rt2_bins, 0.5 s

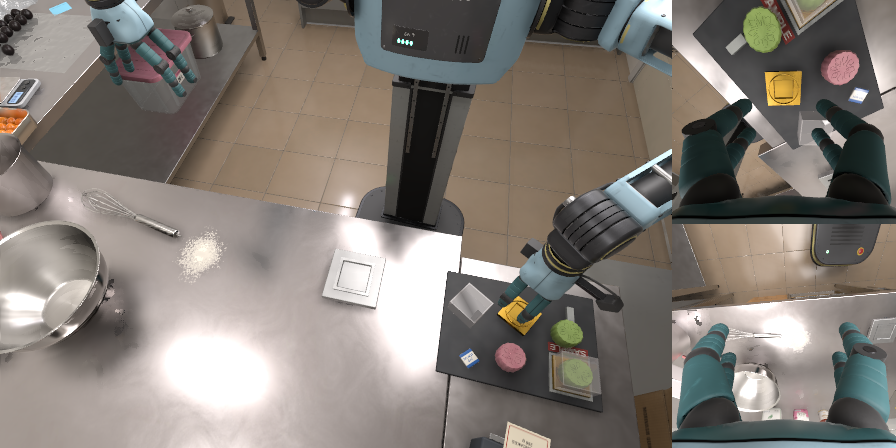R 360 -446 1168, 0 0 -100, 0 100 0, 112, tips 19 -66 131, 19 66 131, -19 66 131, -19 -66 131. L 472 261 946, -1 0 -100, 87 -50 0, 66, tips 19 41 131, 19 -41 131, -19 -41 131, -19 41 131. Base. Camera 788 69 1574, -48 -22 -85, -32 95 -7

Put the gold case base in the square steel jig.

0 128 128 128 128 128 128 0 128 128 128 128 128 128 128 128 128 128 128 128 129 130 119 128 128 130 103 128 128 128 128 128 128 128 128 128 128 128 128 128 128 128
